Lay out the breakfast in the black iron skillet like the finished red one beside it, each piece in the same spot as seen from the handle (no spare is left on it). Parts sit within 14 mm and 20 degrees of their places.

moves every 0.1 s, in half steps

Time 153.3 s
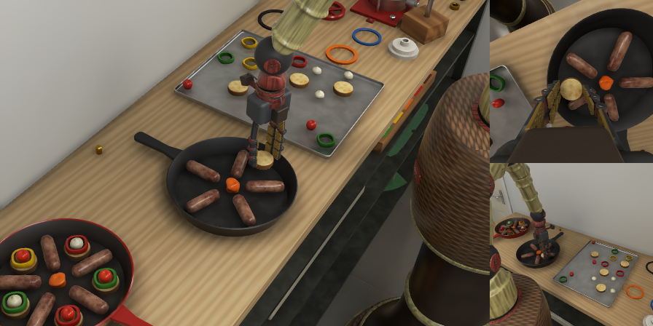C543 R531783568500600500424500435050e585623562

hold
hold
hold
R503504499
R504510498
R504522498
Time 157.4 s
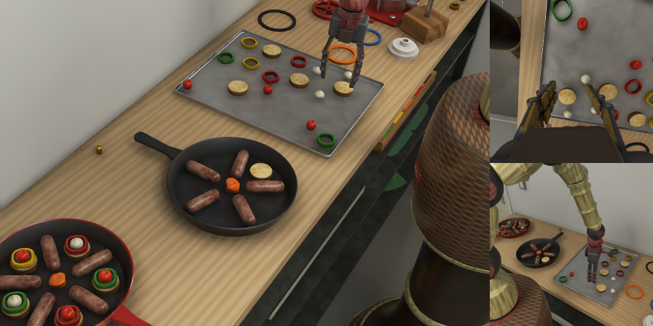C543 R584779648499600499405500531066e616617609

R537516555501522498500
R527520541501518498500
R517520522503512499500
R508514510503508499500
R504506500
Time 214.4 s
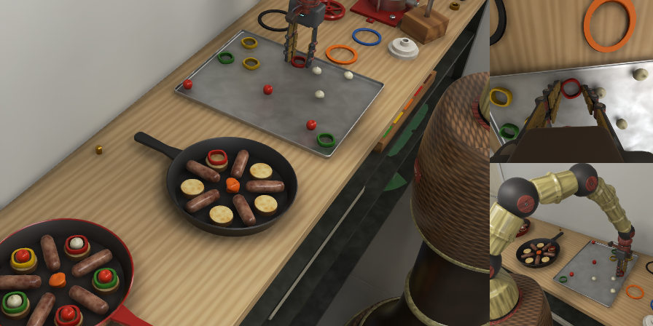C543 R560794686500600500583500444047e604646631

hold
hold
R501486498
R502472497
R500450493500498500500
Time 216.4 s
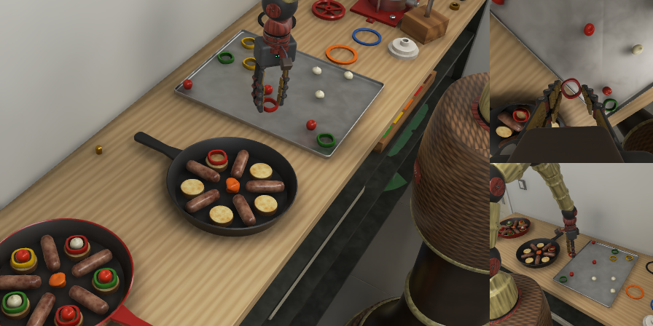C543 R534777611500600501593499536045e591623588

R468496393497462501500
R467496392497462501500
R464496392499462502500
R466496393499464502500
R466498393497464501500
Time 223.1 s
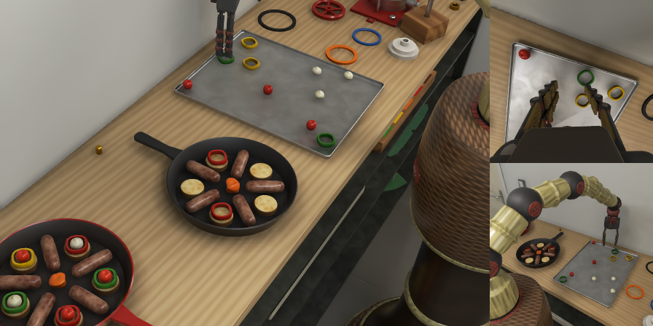C543 R507779675500600499518501598059e581660620

R501518554
R500518531
R502514513
R503506502
R504498498502498501500
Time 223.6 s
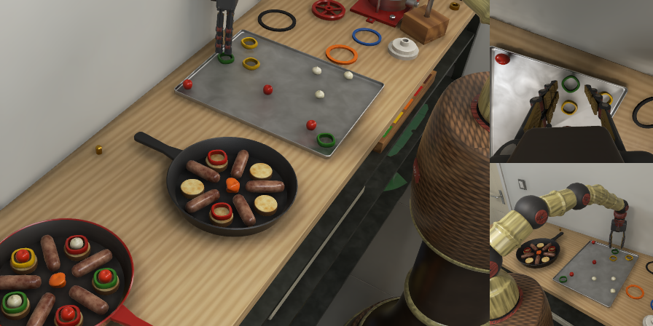C543 R507784686500600499518501598059e581670625

R504496498
hold
hold
R505502496
R505508496
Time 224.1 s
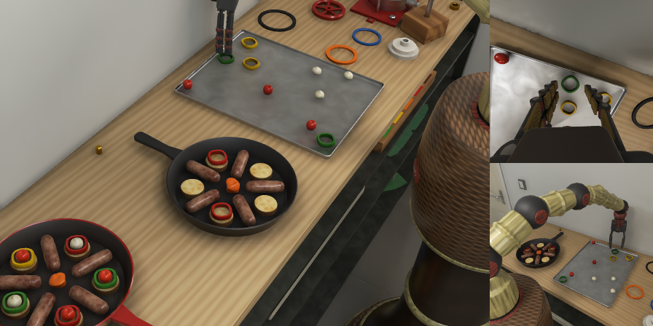C543 R507784686500600500517500598059e581670625

R506520494
R505526496
R505530496
R501524498
R502516497
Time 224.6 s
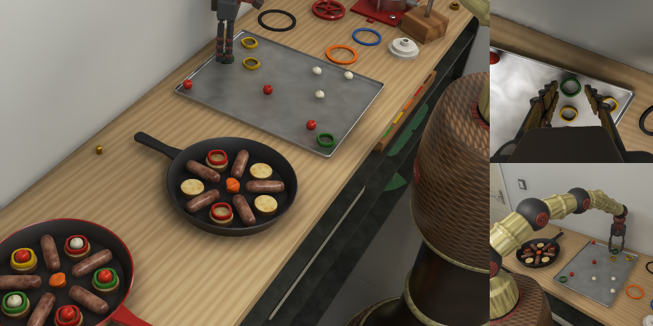C543 R508792686500600500517500598059e580676625

R504508498502500501483
R504500498
R505498496
hold
hold
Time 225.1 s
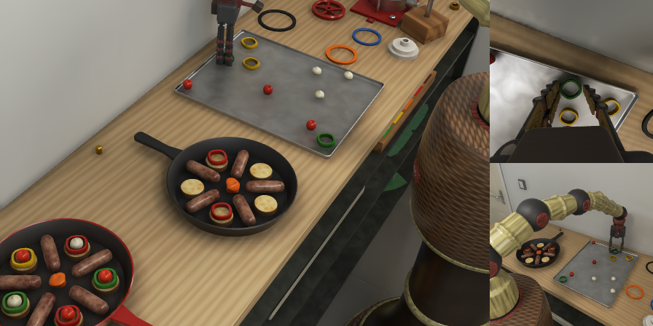C543 R508794686500600500517500598049e580676625

hold
hold
hold
hold
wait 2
R504496493
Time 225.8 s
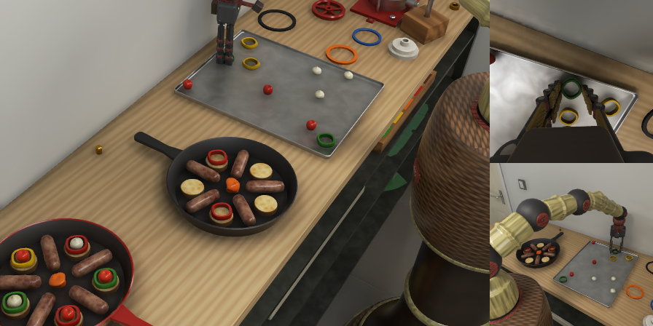C543 R508794686500600500517500598045e580676625

hold
hold
hold
R502486497
R503472495500502500500
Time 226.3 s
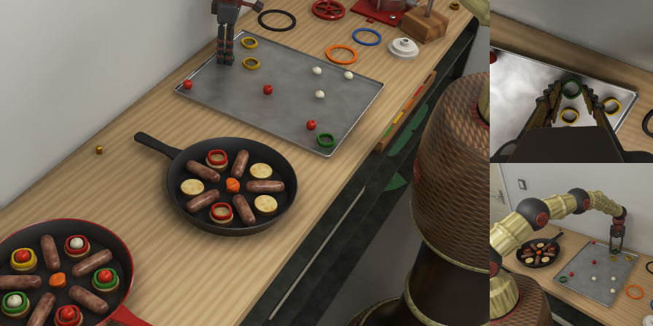C543 R508793685500600500518500598045e580675625

R501450494500504500500
R503438483500508500500
R498436452500518500500
R494446420500528500500
R491462397500534500500
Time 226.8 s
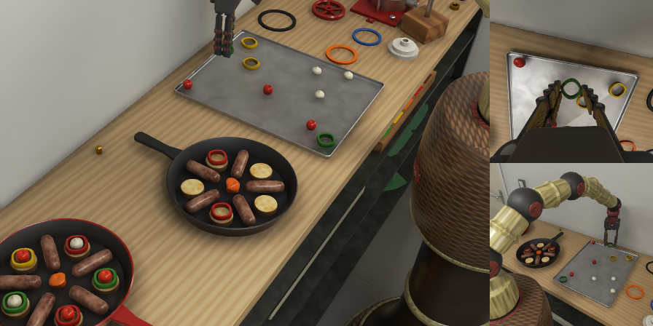C543 R507779673499600501533500594045e580659619

R489476389500536500500
R490488387498536499500
R489492389498536499500
R491494390498536499500
R491494390498536499500
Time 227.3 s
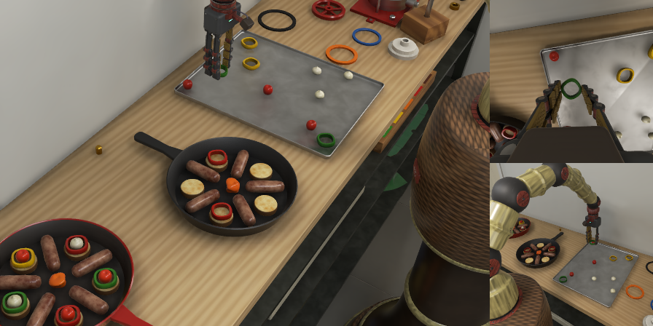C543 R503778644500600500563500578045e578646604

R490496387498536499500
R490496387500536500500
R490496387500536500500
R492494388498536499500
R491496390498536499500
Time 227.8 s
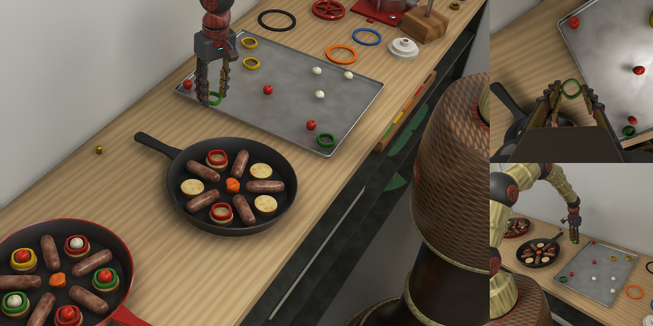C543 R500778617500600500583500555045e575640588

R488496391500536500500
R489496389500534500500
R490496387500534500500
R490496387499536502500
R491498390497536501500
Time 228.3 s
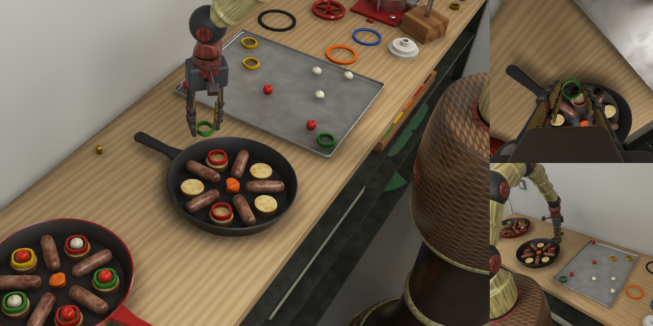C543 R496778587500600501597500525045e572637572

R490496392498536499500
R489500393500536500500
R490504399499534502500
R493508410499530502500
R495512427498524499500
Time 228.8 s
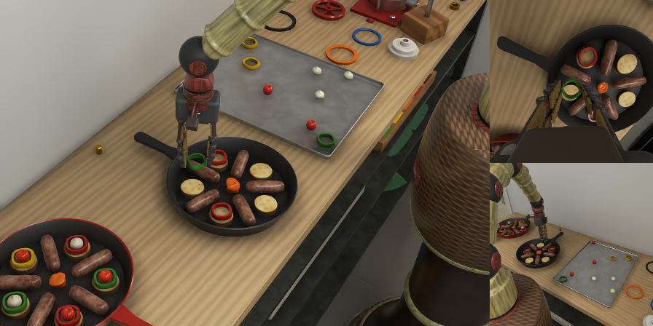C543 R492779559500600501600500494045e570638556

R497516447498520499500
R499516471499514502500
R499512486499508502500
R504506498
R503500502
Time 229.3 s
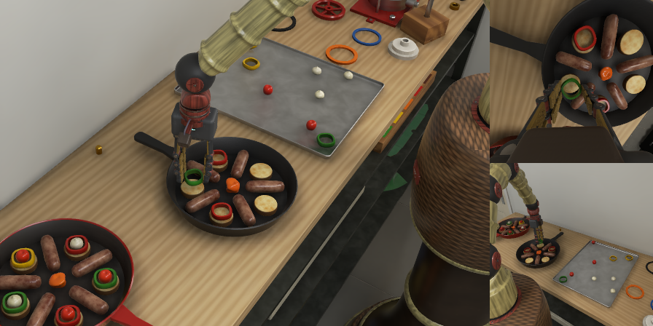C543 R491783550501600501598500482045e568642552

hold
hold
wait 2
R501498505
hold
hold
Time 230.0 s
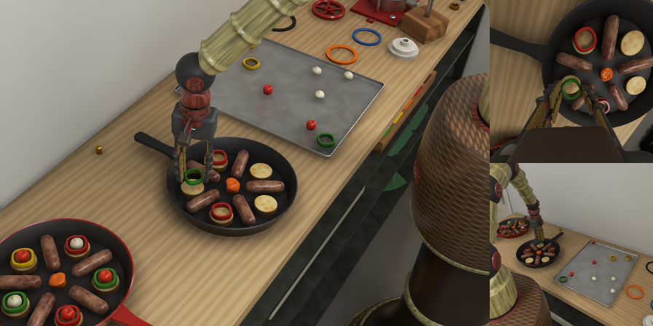C543 R491784551500600500598500483045e568642552

hold
R501500503
R499508502
R499518502
R502522501
R503520502499502502500
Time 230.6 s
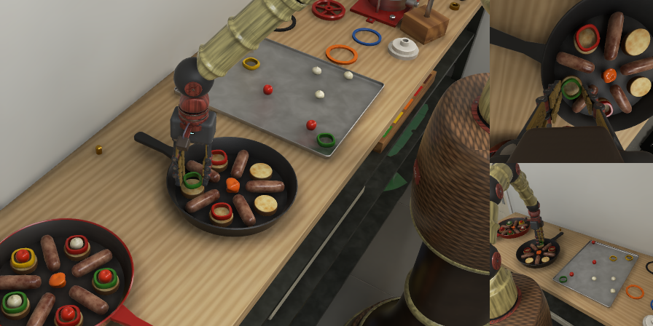C543 R491788551501600500598499483045e567645552

R502510501499502502509
R502502501
hold
R503496502
hold
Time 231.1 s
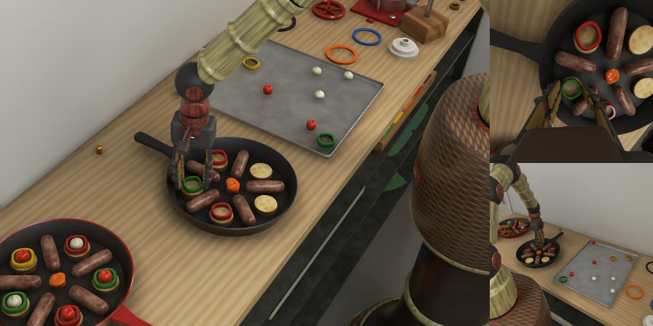C543 R491790551500600500598500482052e566646552

hold
hold
R503488502
R503476502500498500500
R512460507500494500500
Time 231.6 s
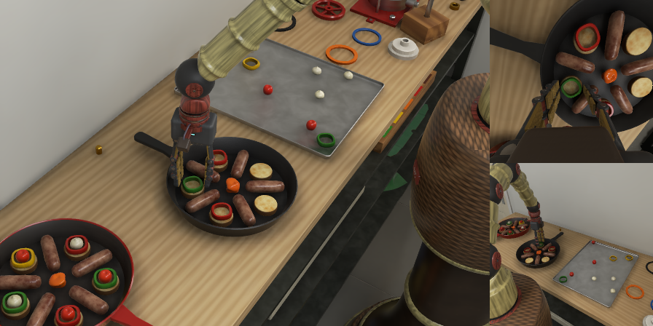C543 R491787551500600500599500483054e567645552

R523450516500490500500
R549454531500482500500
R573464546500474500500
R588478555498470499500
R589484558498470499500
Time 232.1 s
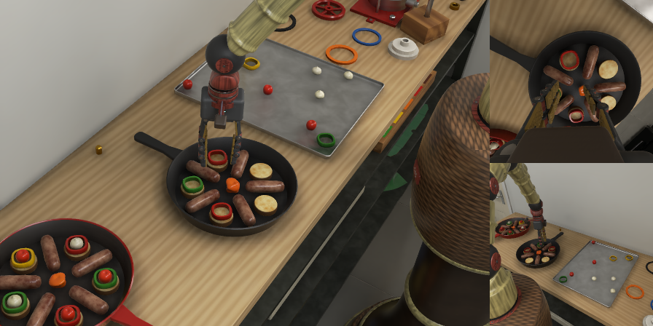C543 R507778561499600499600501504054e576630557

R591492559501468498500
R592496557501468498500
R594496558501468498500
R592496557501468498500
R592496557501468498500
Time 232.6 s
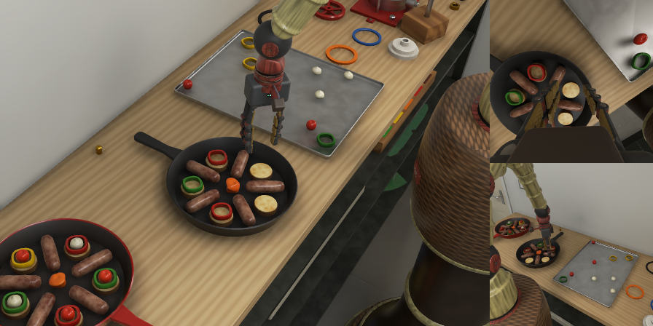C543 R532777576499600500594501533054e587620566

R592498557499468497500
R592498557501468498500
R592498557501468498500
R592498557500468500500
R591502554500470500500
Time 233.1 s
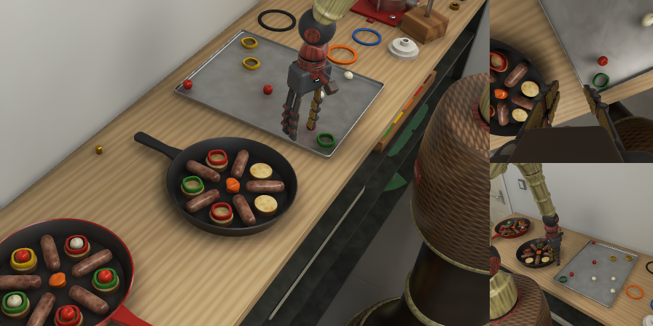C543 R556778591499600499580501560054e598614576

R583506549501472498500
R574510544501474498500
R557516536501478498500
R543520526501482498500
R524518514501488498500
